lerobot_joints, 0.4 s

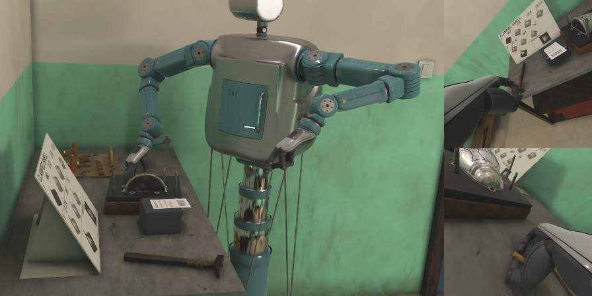R joints 3 74 -58 115 -13 -33 103, 302 -331 836, 2 20 -98, 100 -10 0, 9, tips 18 29 106, 18 64 108, 6 43 73. L joints 60 93 -75 128 62 -41 29, 379 359 1052, 0 0 -100, -95 30 0, 0, tips 33 -78 95, 29 -110 121, 5 -40 64. Torso joints 423. Base. Camera 1724 1170 1535, -76 -59 -26, -63 78 6
{"right_j1.pos": 2.9, "right_j2.pos": 73.8, "right_j3.pos": -58.4, "right_j4.pos": 114.8, "right_j5.pos": -13.0, "right_j6.pos": -32.6, "right_j7.pos": 103.3, "right_grip.pos": 10, "right_thumb_x.pos": 17.7, "right_thumb_y.pos": 29.4, "right_thumb_z.pos": 106.3, "right_index_x.pos": 17.6, "right_index_y.pos": 64.1, "right_index_z.pos": 108.0, "right_middle_x.pos": 6.4, "right_middle_y.pos": 43.5, "right_middle_z.pos": 73.3, "left_j1.pos": 60.4, "left_j2.pos": 93.0, "left_j3.pos": -75.1, "left_j4.pos": 128.4, "left_j5.pos": 62.5, "left_j6.pos": -41.0, "left_j7.pos": 29.1, "left_grip.pos": 0, "left_thumb_x.pos": 32.7, "left_thumb_y.pos": -78.1, "left_thumb_z.pos": 94.7, "left_index_x.pos": 29.1, "left_index_y.pos": -110.2, "left_index_z.pos": 120.9, "left_middle_x.pos": 5.2, "left_middle_y.pos": -39.9, "left_middle_z.pos": 64.3, "t1.pos": 422.6, "forward.pos": 0.0, "left.pos": 0.0, "turn_left.pos": 0.0}

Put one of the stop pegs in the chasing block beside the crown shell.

{"right_j1.pos": 7.1, "right_j2.pos": 70.3, "right_j3.pos": -61.2, "right_j4.pos": 118.7, "right_j5.pos": -7.9, "right_j6.pos": -48.6, "right_j7.pos": 91.0, "right_grip.pos": 10, "right_thumb_x.pos": 17.7, "right_thumb_y.pos": 29.4, "right_thumb_z.pos": 106.3, "right_index_x.pos": 17.6, "right_index_y.pos": 64.0, "right_index_z.pos": 108.0, "right_middle_x.pos": 6.4, "right_middle_y.pos": 43.5, "right_middle_z.pos": 74.3, "left_j1.pos": 60.4, "left_j2.pos": 93.1, "left_j3.pos": -75.0, "left_j4.pos": 128.4, "left_j5.pos": 62.4, "left_j6.pos": -41.0, "left_j7.pos": 29.2, "left_grip.pos": 0, "left_thumb_x.pos": 32.7, "left_thumb_y.pos": -78.1, "left_thumb_z.pos": 94.6, "left_index_x.pos": 29.1, "left_index_y.pos": -110.0, "left_index_z.pos": 121.0, "left_middle_x.pos": 5.2, "left_middle_y.pos": -39.9, "left_middle_z.pos": 64.2, "t1.pos": 422.6, "forward.pos": 0.0, "left.pos": 0.1, "turn_left.pos": 0.0}
